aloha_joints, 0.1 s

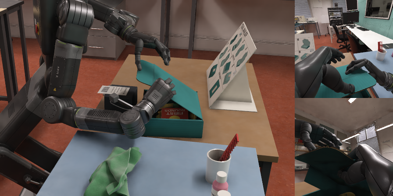R joints -16 9 54 104 129 -80 -51, 285 -378 938, 59 78 -21, 53 -17 83, 3, tips 15 32 124, 20 49 125, 4 50 124, -12 49 122, -28 49 109. L joints 69 -17 -87 105 12 -73 106, 259 -339 1005, -3 -67 -75, -88 36 -29, 80, tips 15 1 124, 21 -94 126, 4 -94 125, -13 -95 122, -27 -94 107. Torso joints 283. Base. Camera -210 -1507 1468, 33 84 -43, 94 -35 3
[1.208, -0.298, -1.521, 1.831, 0.217, -1.275, 1.844, 0.83, 0.015, 0.001, 0.124, 0.021, -0.094, 0.126, 0.004, -0.094, 0.125, -0.013, -0.095, 0.122, -0.027, -0.094, 0.107, -0.277, 0.151, 0.949, 1.822, 2.245, -1.392, -0.882, 0.03, 0.015, 0.032, 0.124, 0.020, 0.049, 0.125, 0.004, 0.050, 0.124, -0.012, 0.049, 0.122, -0.028, 0.049, 0.109, 0.283, 0.000, 0.000, 0.000]

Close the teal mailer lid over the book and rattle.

[1.197, -0.307, -1.532, 1.816, 0.192, -1.270, 1.853, 0.83, 0.014, 0.001, 0.124, 0.021, -0.095, 0.125, 0.004, -0.093, 0.125, -0.013, -0.095, 0.122, -0.027, -0.096, 0.107, -0.279, 0.153, 0.948, 1.825, 2.240, -1.390, -0.878, 0.00, 0.017, 0.057, 0.115, 0.020, 0.033, 0.118, 0.004, 0.047, 0.122, -0.012, 0.044, 0.119, -0.027, 0.047, 0.108, 0.283, 0.000, 0.000, 0.000]
